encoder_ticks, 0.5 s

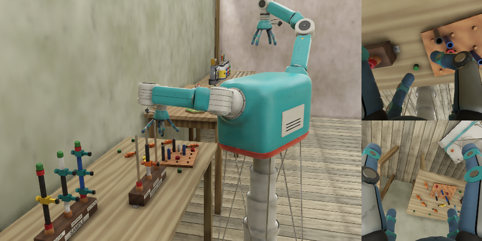R joints -1 144 17 67 141 -115 -91, 316 -480 615, 0 0 -100, 0 100 0, 126, tips 0 -73 123, 72 0 123, 0 72 123, -72 0 123. L joints 86 40 -83 82 -89 83 30, 519 158 186, 0 6 -100, 87 -49 -3, 37, tips 0 25 123, 96 0 109, 0 -25 123, -92 0 112. Torso joints 430. Base. Camera -717 1253 728, 68 -68 -28, -71 -70 -2
2033,3691,2243,2811,3650,734,1015,126,0,-73,123,72,0,123,0,72,123,-72,0,123,3029,2505,1107,2984,1038,2987,2387,37,0,25,123,96,0,109,0,-25,123,-92,0,112,430,0,0,2048

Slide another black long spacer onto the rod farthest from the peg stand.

2032,3691,2243,2810,3651,734,1015,126,0,-73,123,72,0,123,0,72,123,-72,0,123,2982,2417,1102,2851,1022,2927,2419,37,0,25,123,96,0,109,0,-25,123,-96,0,108,431,0,0,2048
